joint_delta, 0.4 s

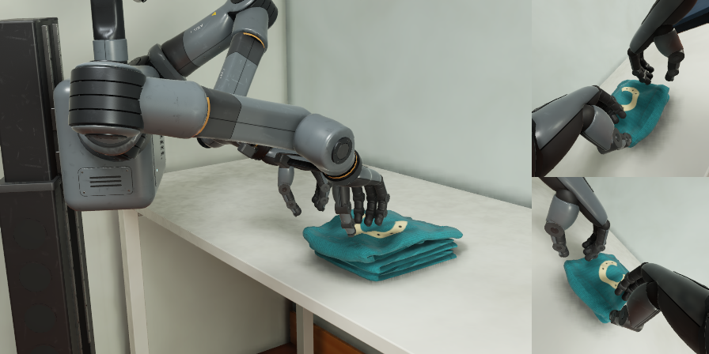R joints 63 106 -68 134 113 -29 -19, 491 -217 114, 11 14 -98, 59 78 18, 29, tips 16 24 123, 26 69 125, 6 69 125, -15 70 121. L joints 124 26 -104 130 66 -81 142, 416 -107 116, 18 1 -98, -97 -14 -18, 29, tips 16 -24 124, 26 -69 125, 6 -69 125, -15 -70 121. Torso joints 532. Base. Camera 282 -1392 507, 4 97 -25, 100 -5 -3

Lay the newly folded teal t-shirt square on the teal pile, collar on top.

R516497511499489461530501t500499500i500500500m500500500r500500500 L502521519499529508470501t500500500i500500500m500499500r500500500 B500500500
